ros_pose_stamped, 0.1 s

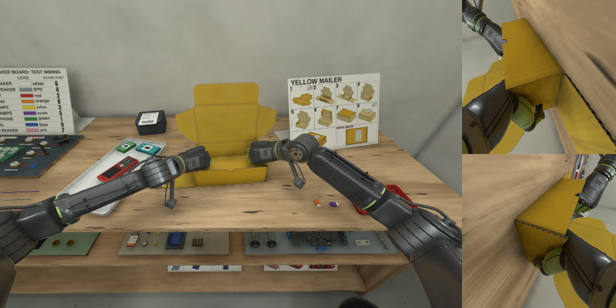R 637 -104 35, 81 -5 -58, -7 98 -18, 4, tips 14 36 124, 21 56 124, 3 54 126, -12 53 121, -28 53 109. L 614 121 43, 88 16 -45, -18 98 0, 0, tips 16 -37 106, 19 -51 108, 7 -45 63, -10 -43 56, -22 -42 51. Base. Head 0 39. Camera 101 1 474, 78 0 -63, 0 -100 0
right_pose: {position: {x: 0.6367, y: -0.1042, z: 0.0351}, orientation: {x: -0.072, y: 0.887, z: -0.065, w: 0.452}}
right_gripper: {position: 0.0039}
right_thumb: {thumb_x: 0.0139, thumb_y: 0.0363, thumb_z: 0.1238}
right_index: {index_x: 0.0208, index_y: 0.0561, index_z: 0.1240}
right_middle: {middle_x: 0.0033, middle_y: 0.0542, middle_z: 0.1258}
right_ring: {ring_x: -0.0122, ring_y: 0.0527, ring_z: 0.1208}
right_little: {little_x: -0.0275, little_y: 0.0530, little_z: 0.1087}
left_pose: {position: {x: 0.6143, y: 0.1209, z: 0.0431}, orientation: {x: -0.076, y: 0.848, z: 0.050, w: 0.522}}
left_gripper: {position: 0.0000}
left_thumb: {thumb_x: 0.0163, thumb_y: -0.0370, thumb_z: 0.1064}
left_index: {index_x: 0.0192, index_y: -0.0506, index_z: 0.1080}
left_middle: {middle_x: 0.0066, middle_y: -0.0446, middle_z: 0.0627}
left_ring: {ring_x: -0.0099, ring_y: -0.0428, ring_z: 0.0561}
left_little: {little_x: -0.0219, little_y: -0.0419, little_z: 0.0508}
base: {forward: 0.0000, left: 0.0000, turn_left: 0.000}
head: {pan: 0.002, tilt: 0.679}

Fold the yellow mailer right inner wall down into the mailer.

right_pose: {position: {x: 0.6371, y: -0.1069, z: 0.0092}, orientation: {x: -0.080, y: 0.879, z: -0.074, w: 0.464}}
right_gripper: {position: 0.0000}
right_thumb: {thumb_x: 0.0164, thumb_y: 0.0493, thumb_z: 0.1193}
right_index: {index_x: 0.0207, index_y: 0.0536, index_z: 0.1225}
right_middle: {middle_x: 0.0042, middle_y: 0.0476, middle_z: 0.1229}
right_ring: {ring_x: -0.0126, ring_y: 0.0520, ring_z: 0.1206}
right_little: {little_x: -0.0276, little_y: 0.0529, little_z: 0.1087}
left_pose: {position: {x: 0.6132, y: 0.1215, z: 0.0344}, orientation: {x: -0.075, y: 0.849, z: 0.051, w: 0.521}}
left_gripper: {position: 0.0004}
left_thumb: {thumb_x: 0.0213, thumb_y: -0.0587, thumb_z: 0.0913}
left_index: {index_x: 0.0244, index_y: -0.0315, index_z: 0.0922}
left_ring: {ring_x: -0.0101, ring_y: -0.0422, ring_z: 0.0560}
left_little: {little_x: -0.0216, little_y: -0.0419, little_z: 0.0507}
base: {forward: -0.0001, left: 0.0000, turn_left: 0.000}
head: {pan: 0.004, tilt: 0.682}
